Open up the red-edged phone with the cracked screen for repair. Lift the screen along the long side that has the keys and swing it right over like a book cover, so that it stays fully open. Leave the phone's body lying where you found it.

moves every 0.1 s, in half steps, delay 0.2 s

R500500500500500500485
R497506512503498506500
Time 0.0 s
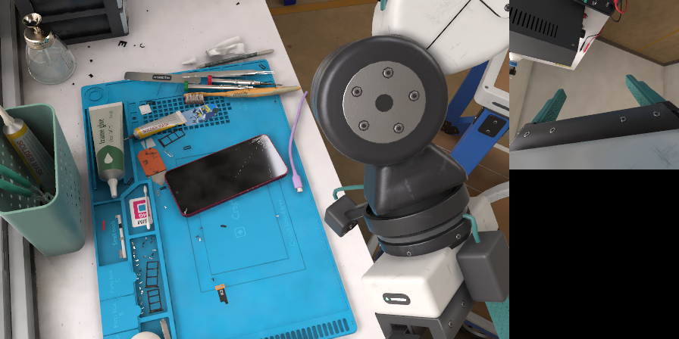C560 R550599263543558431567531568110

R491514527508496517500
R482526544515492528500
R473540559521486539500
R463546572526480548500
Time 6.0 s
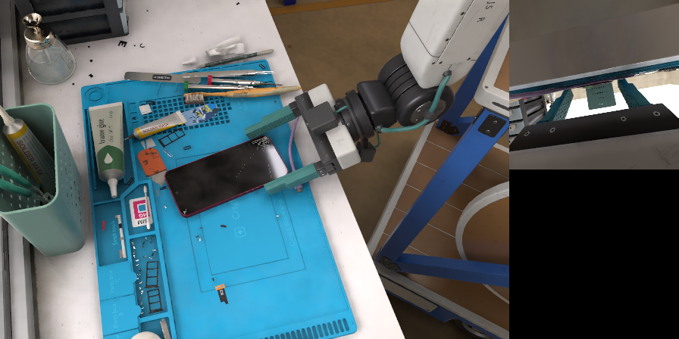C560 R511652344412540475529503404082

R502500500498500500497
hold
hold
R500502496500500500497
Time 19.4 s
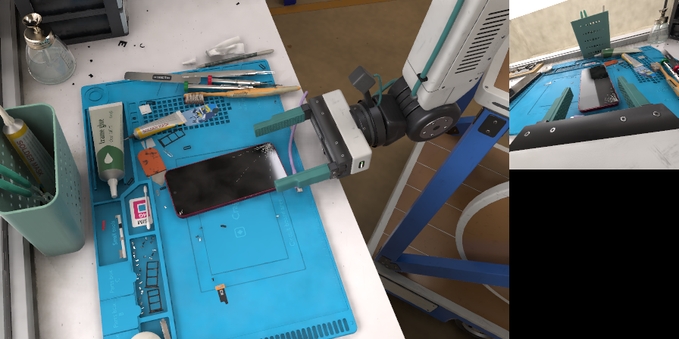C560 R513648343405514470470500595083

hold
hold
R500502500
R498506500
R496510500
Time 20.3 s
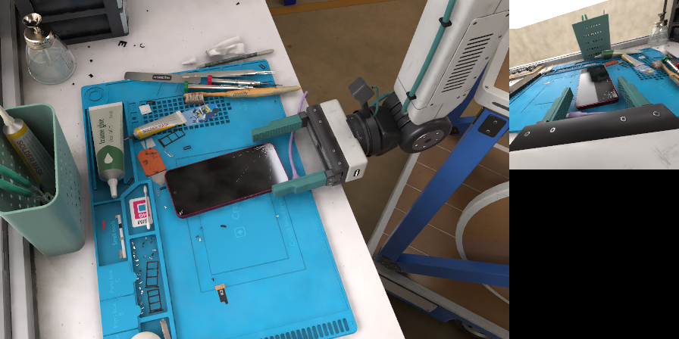C560 R512650343405508470470500595083

hold
hold
hold
R500500500500500500497
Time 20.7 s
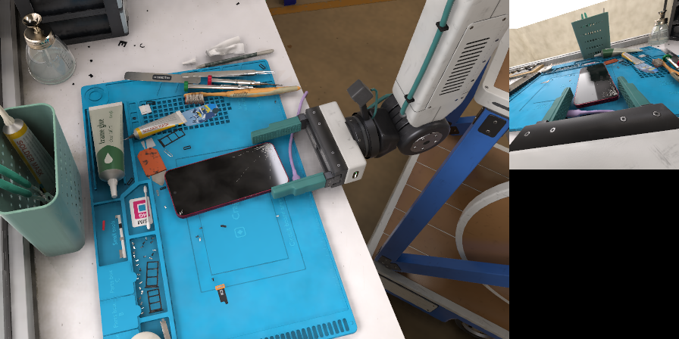C560 R512652342405508470470500595083

R500500500500500500496
R500500500500500500509
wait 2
R500498500500500500497
R500498500500500500497
hold
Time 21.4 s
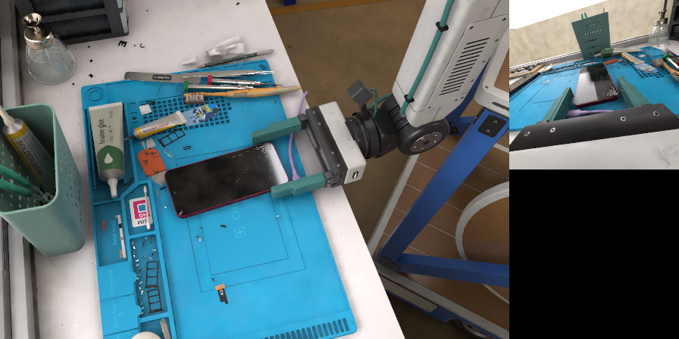C560 R512652342405508470470500595082

hold
R500500500500500500497
hold
hold
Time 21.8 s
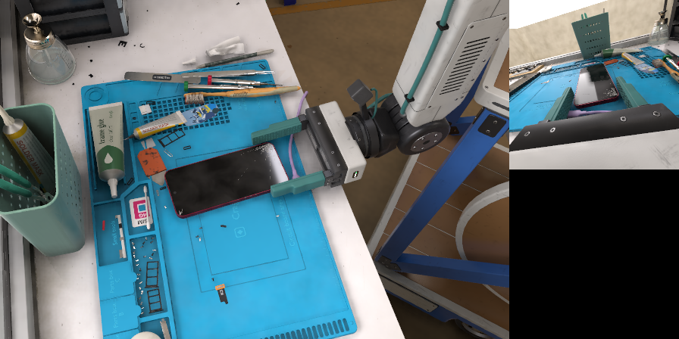C560 R512651342405508470470500595079

hold
R502500500500500500509
R500500500500500500497
hold
hold
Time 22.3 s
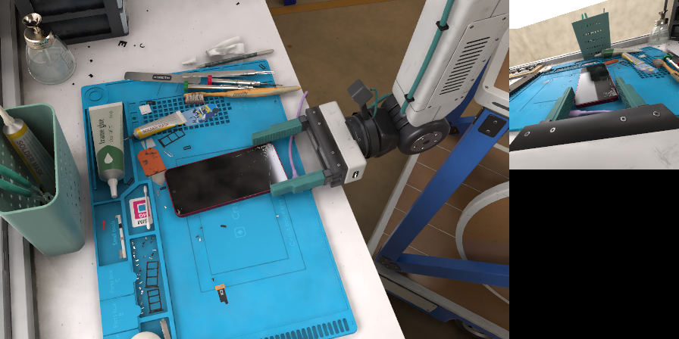C560 R512651342405508470470500595076

R500500500
hold
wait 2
R500500500500500500496
R500500500500500500509
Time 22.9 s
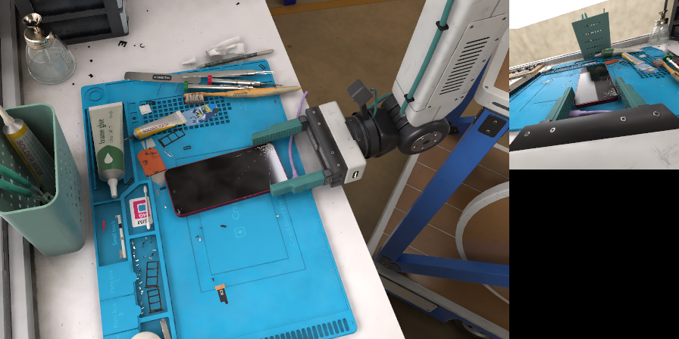C560 R512651342405508470470500595076

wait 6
R500500500500500500514
R500500500500500500504
R500500500500500500497
hold
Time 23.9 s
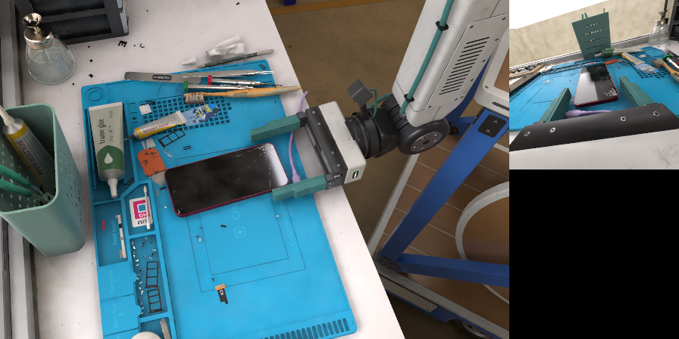C560 R512651342405508470470500595090

hold
R502500500500502500497
R502498500500502500497
R500496498
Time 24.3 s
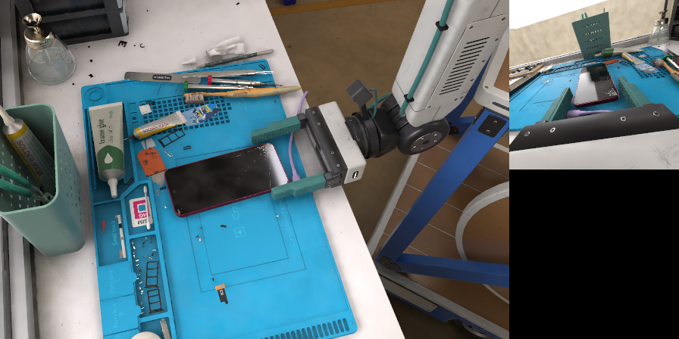C560 R512652342405508470470500595087

R500496500
hold
hold
R500500500500500500497
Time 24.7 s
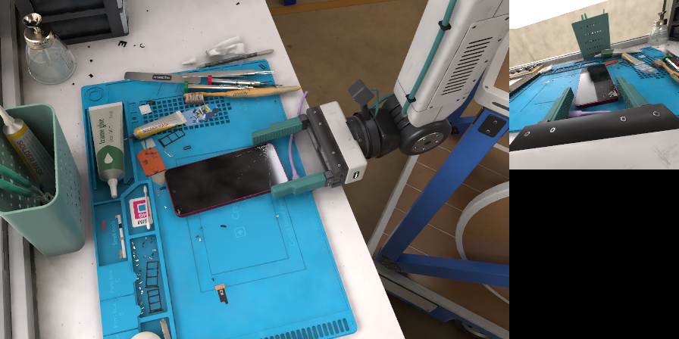C560 R513651342405508471471500596082

hold
hold
R500498500500500500497
hold
R500500500500500500497
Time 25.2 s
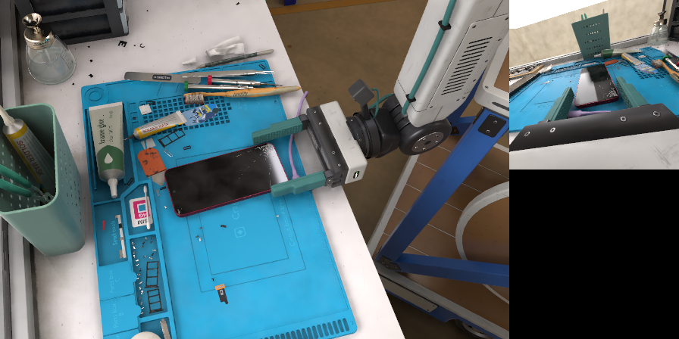C560 R512651342405508471471500596079

hold
R500500500500500500497
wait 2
R500500500500498500496
R500500500500498500509
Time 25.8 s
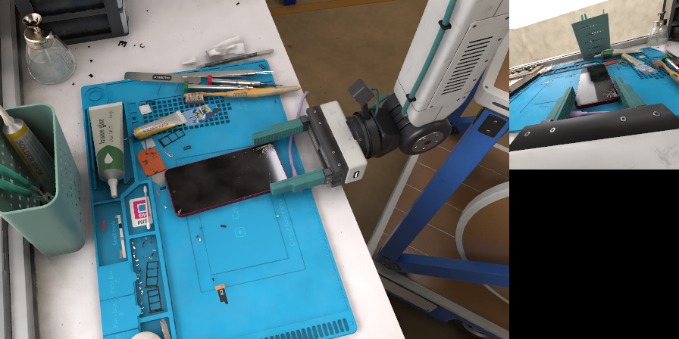C560 R512651342405508471471500596073

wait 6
R500502500
R500504500
R500506500
R500506500
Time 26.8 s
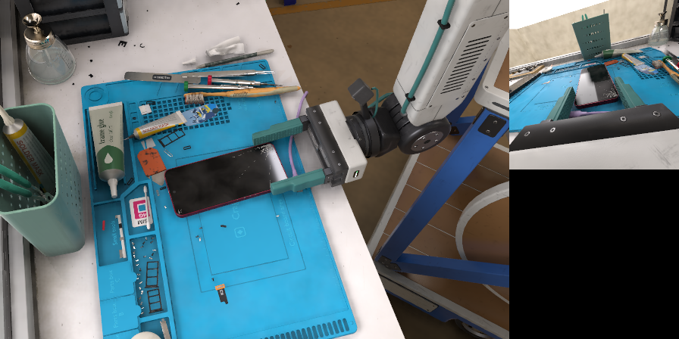C560 R512651342405508470470500595073

R500508500
R500512500500502498500
hold
hold
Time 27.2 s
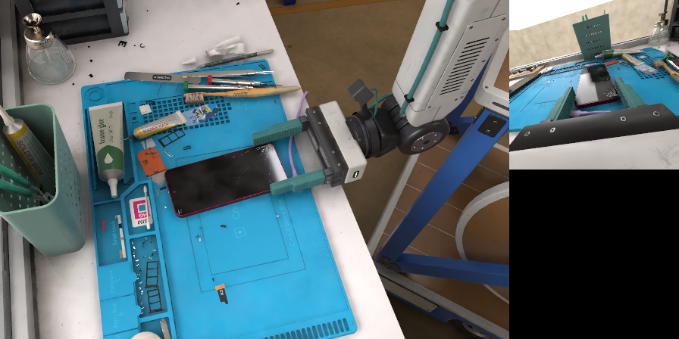C560 R512651342405507470470500595073

hold
hold
hold
R500512500500500496490
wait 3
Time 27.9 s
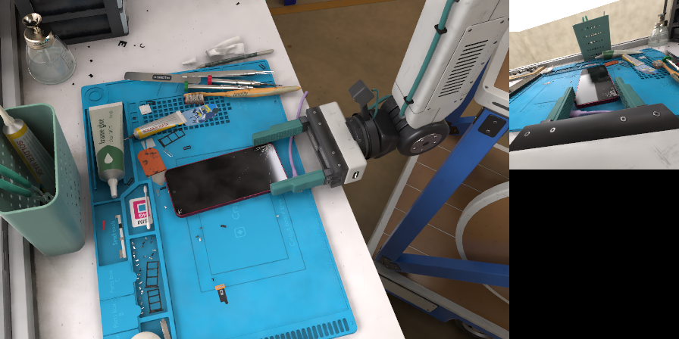C560 R512651342405506470470500595073

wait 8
R500512500503500492500
R502512500503500488500
hold
hold
